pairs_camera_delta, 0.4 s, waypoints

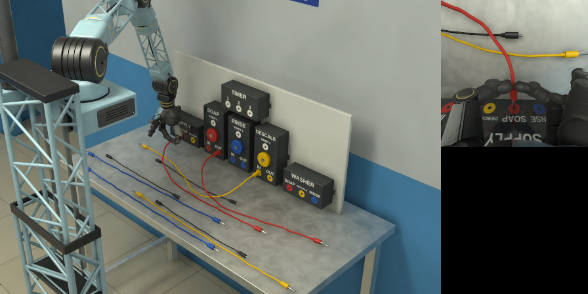R -214 -25 2772, 6 85 52, -68 -35 65, 2, tips 0 -16 158, 30 115 165, 0 10 160, -30 115 165. Camera 1382, 0 -88 -48

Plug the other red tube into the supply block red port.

position x=+8 y=+2 z=+11 rotation rx=+0.1 ry=+0.0 rz=-0.1 grip=-2 thumb thumb_x=+0 thumb_y=+4 thumb_z=-3 index index_x=+0 index_y=+0 index_z=+0 middle middle_x=+0 middle_y=-6 middle_z=-3 ring ring_x=+0 ring_y=+0 ring_z=-1
